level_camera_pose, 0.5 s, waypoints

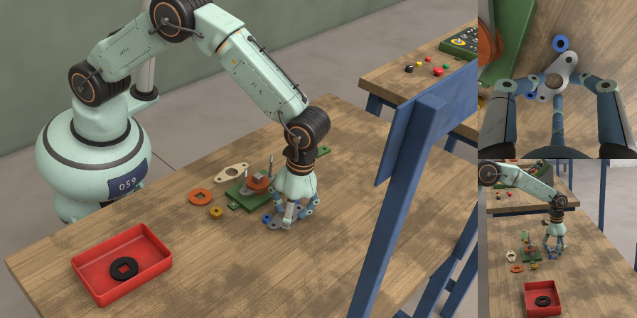R 153 774 788, -3 100 4, 70 5 -72, 41, tips 0 -30 146, 25 16 146, -23 15 145. Base. Camera 791, 3 61 79, 100 -5 0
R538693447497600504570505428041t500500500i500500500m500500500 B500500500

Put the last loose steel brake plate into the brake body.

R538692447497600505569506428027t500506499i496496499m503496498
